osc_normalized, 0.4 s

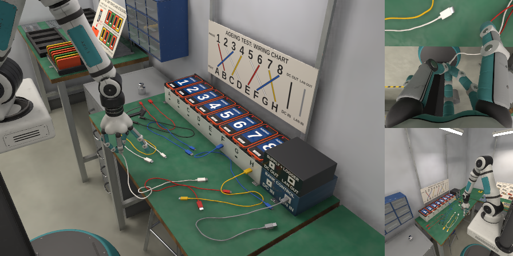R 356 -123 110, 0 0 -100, -79 -61 1, 0, tips 0 -6 143, 90 -30 145, 5 4 143, -7 8 146, -89 -29 145. Base. Camera 82 -1090 861, 42 71 -57, 86 -51 -1

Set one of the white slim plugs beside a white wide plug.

[0.115, 0.333, -0.271, -0.009, -0.002, -0.222, 1.00, 0.000, 0.000, 0.000, 0.000, 0.000, 0.000, 0.000, 0.000, 0.000, 0.000, 0.000, 0.000, 0.000, 0.000, 0.000, 0.000, 0.000, 0.000]
